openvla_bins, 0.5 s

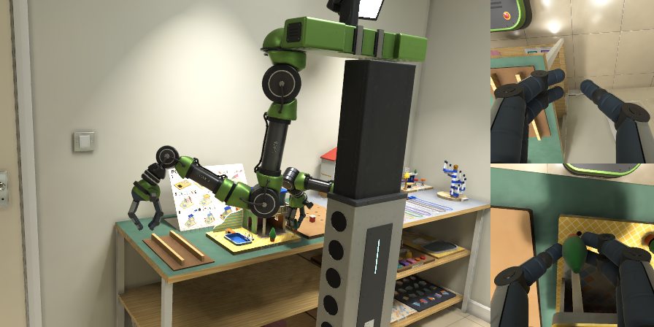R 226 278 1853, -8 98 18, -71 7 -70, 19, tips 0 -18 146, 12 19 147, -12 17 146. L -327 202 1358, -5 98 19, -91 3 -41, 18, tips 0 18 146, 12 -17 147, -12 -17 147. Base. Camera 680, 5 -98 -19

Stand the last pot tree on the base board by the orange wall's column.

127 129 128 128 128 128 9 128 128 128 128 128 128 128 128 128 128 128 128 128 128 128 37 128 128 128 128 128 128 128 128 128 128 128 128
